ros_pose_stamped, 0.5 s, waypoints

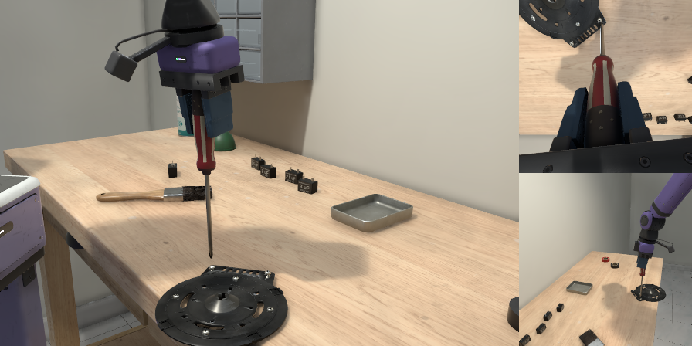R 694 106 211, 11 13 -99, -84 54 -2, 27. Camera 836 -494 331, -12 95 -29, 99 13 1
pose: {position: {x: 0.6943, y: 0.1061, z: 0.2107}, orientation: {x: -0.479, y: 0.874, z: 0.032, w: 0.078}}
gripper: {position: 0.0272}

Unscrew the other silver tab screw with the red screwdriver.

pose: {position: {x: 0.6958, y: 0.1016, z: 0.2071}, orientation: {x: -0.478, y: 0.874, z: 0.032, w: 0.078}}
gripper: {position: 0.0176}
